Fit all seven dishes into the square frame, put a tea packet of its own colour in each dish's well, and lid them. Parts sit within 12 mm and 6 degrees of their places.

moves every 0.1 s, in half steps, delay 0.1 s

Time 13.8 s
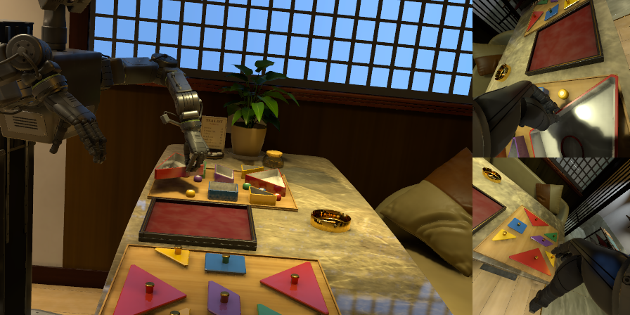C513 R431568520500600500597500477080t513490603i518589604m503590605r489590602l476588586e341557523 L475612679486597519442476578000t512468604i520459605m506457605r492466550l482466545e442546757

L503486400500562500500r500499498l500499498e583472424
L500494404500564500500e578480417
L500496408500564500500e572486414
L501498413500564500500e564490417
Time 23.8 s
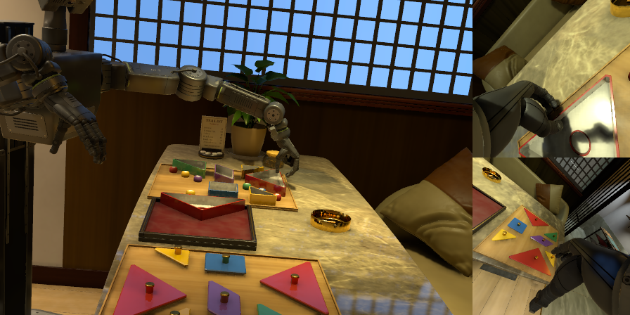C513 R431568520500600500597500477080t513490603i518589604m503590605r489590602l476588586e341557523 L552619720476597500403476499024t512479604i520442606m505442605r491466555l482467550e467553726

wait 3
L497506502500498500500t500495500i500507500m500505500
L497514502500496500500
L498524501i500507499m500505500
L497528499t500496500i500507499m500505500
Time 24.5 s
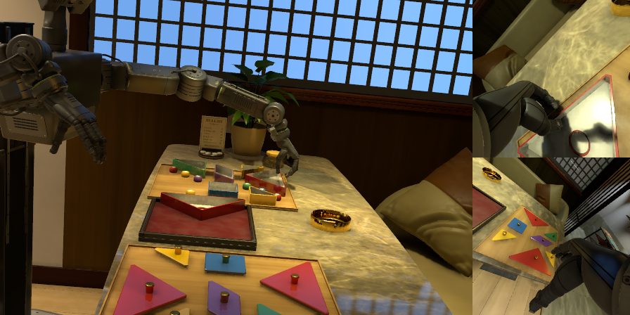C513 R431568520500600500597500477080t513490603i518589604m503590605r489590602l476588586e341557523 L552621720476597499403476498015t512475604i520448606m505447605r491466555l482467550e467554726

L497526499t500496500i500506500m501505500
L497520499t500496500i500505500m501505500
L498512501t500496500i500505500m500505500
Lt500496500i500500499m500506500
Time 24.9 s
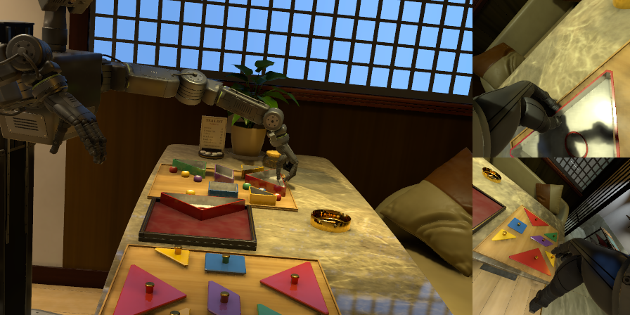C513 R431568520500600500597500477080t513490603i518589604m503590605r489590602l476588586e341557523 L552625720476597499403476497005t513471604i520454606m506453606r491466555l482467550e468557724

Lt500496500
Lt500499499i499503499m500501499
Lt502483493i497511497m499508495r500500499l500500499
Lt504469483i495518493m498516490r500500497l501500498
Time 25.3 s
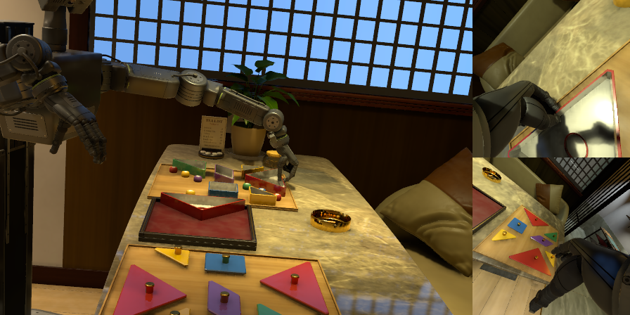C513 R431568519500600500597500477080t513490603i518589604m503590605r489590602l476588586e341557523 L552625720476597499403476497001t513469604i520455605m506455606r491466555l482467550e468557724

L497494502t506461474i494522488m497520486
L497484502l501500498
L497466502t507461473m498519487r500500498l500500498
L496448498r500500498
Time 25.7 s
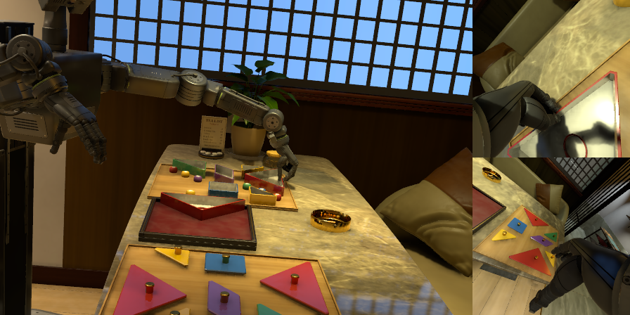C513 R431568520500600500597500477080t513490603i518589604m503590605r489590602l476588586e341557523 L552625720476597499403476497000t512468604i520459605m506457605r492466553l482467547e467556725

L494428487r500500498l500500498
L491418473
L480426440r500500498l501499498e493442511
L470446404e497446502
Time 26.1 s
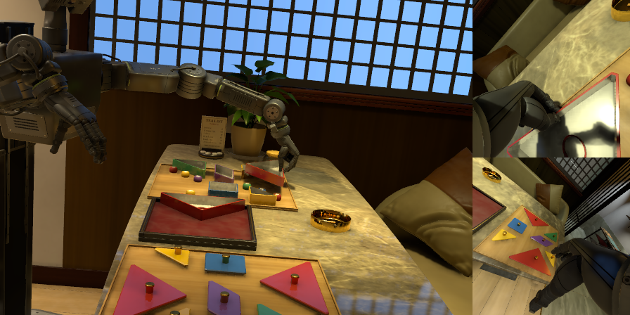C513 R431568520500600500597500477080t513490603i518589604m503590605r489590602l476588586e341557523 L551613717476597499403476497000t512467604i520458605m505457605r492467550l482467545e466548729

L461468378e501454490
L457484367r500499498l500499499e505462478
L456492363
L456496363
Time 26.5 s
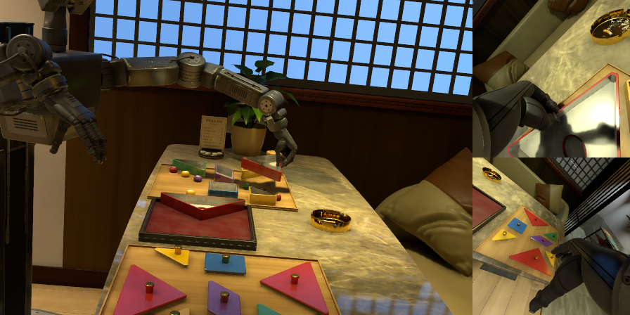C513 R431568519500600500597500477080t513490603i518589604m503590605r489590602l476588586e341557523 L545608697476597499403476497000t512467604i520458605m505457605r492466548l482465543e466540726

L457498364e518492452
L457498364
L456498363
L458496362
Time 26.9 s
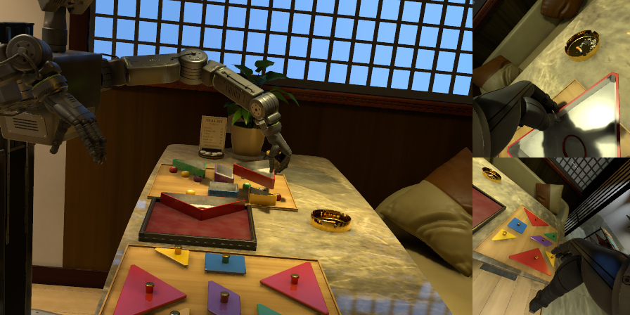C513 R431568519500600500597500477080t513490603i518589604m503590605r489590602l476588586e341558523 L539608674476597499403476497000t512467604i520458605m505457605r492466548l482465543e469539718

L459496363
L457496364e516494411
L457498364e512494404
L457498364i494520488r500499499e509500399
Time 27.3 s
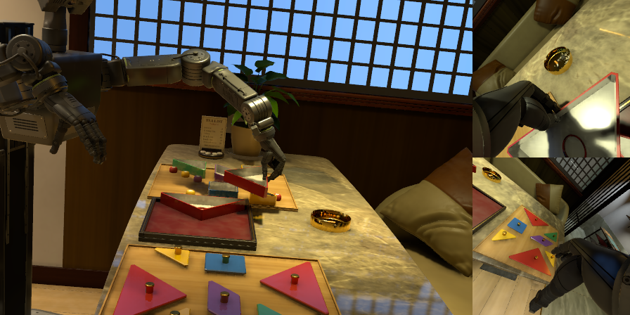C513 R431568519500600500597500477080t513490603i518589604m503590605r489590602l476588586e341558523 L532608650476597500403476497000t512467604i520458605m505457605r492466548l482465543e472538704

L457498364e504506395
L459500368e498512393
L461502378e494516398
L467508396e490520410
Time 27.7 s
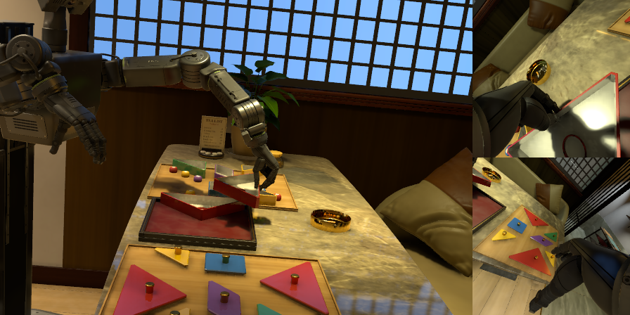C513 R431568519500600500597500477080t513490603i518589604m503590605r489590602l476588586e341557523 L526609627476597500403476497000t512467604i520458605m505457605r492465547l482465543e472539686

L472514419e489520425
L480520440
L486518462
L490516480
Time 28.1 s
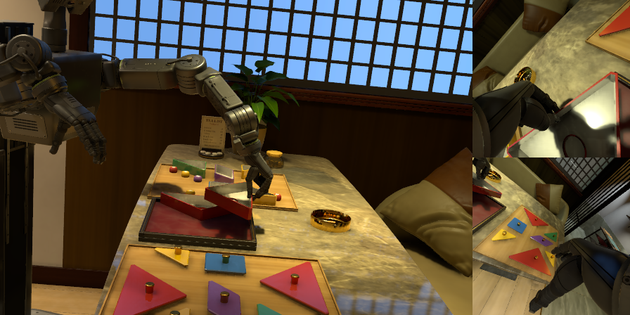C513 R431568519500600500597500477080t513490603i518589604m503590605r489590602l476588586e341557523 L521611613476597499403476497000t512467604i520458605m505457605r492465547l482465543e471542675

L495510491
hold
Li494521488m498518488r499499500
hold
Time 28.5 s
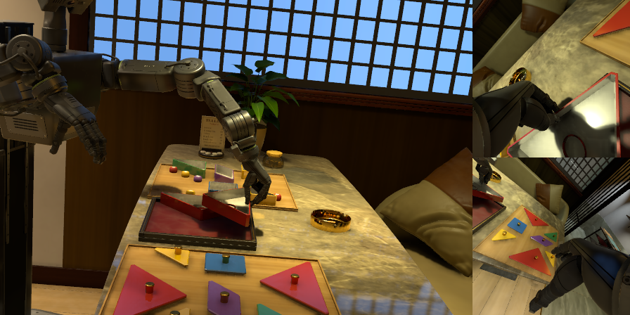C513 R431568519500600500597500477080t513490603i518589604m503590605r489590602l476588586e341557523 L521614611476597499403476497000t512467604i520458605m505457605r492465547l482465543e471543674

hold
hold
L498496504
L499496505
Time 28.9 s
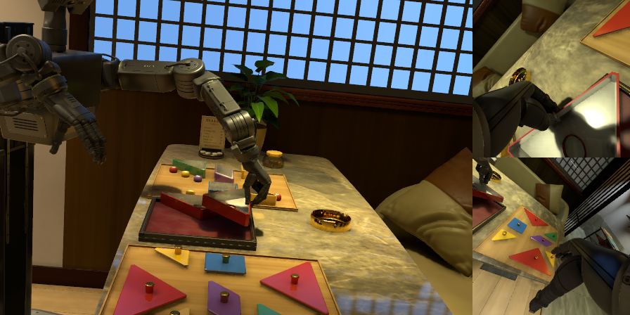C513 R431568519500600500597500477080t513490603i518589604m503590605r489590602l476588586e341557523 L521614611476597499403476497000t512467604i520458605m505457605r491464547l482465543e471543674

hold
hold
hold
L498498504501494497500
L498502504500488493500
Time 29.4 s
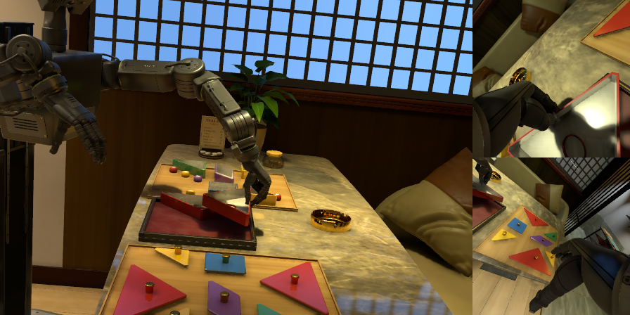C513 R431568519500600500597500477080t513490603i518589604m503590605r489590602l476588586e341557523 L521614611476597499403476497000t512467604i520458605m505457605r491464547l482465543e471543674

L497512502500488493500
L497520502501492495500
L497524502e500524496
L498524504e502530499
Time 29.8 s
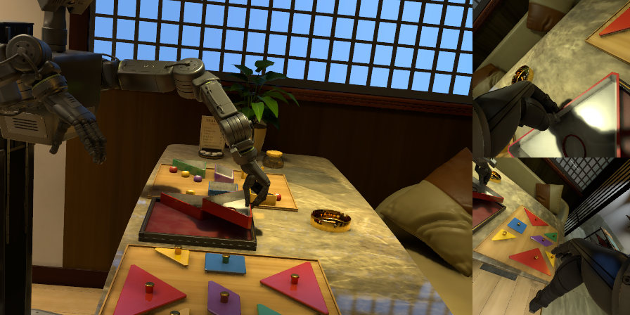C513 R431568519500600500597500477080t513490603i518589604m503590605r489590602l476588586e341557523 L521616611480598498402480491000t512467604i520458605m505457605r491464547l482465543e471545673

L496518505
L494512506
L496506505
L498506504
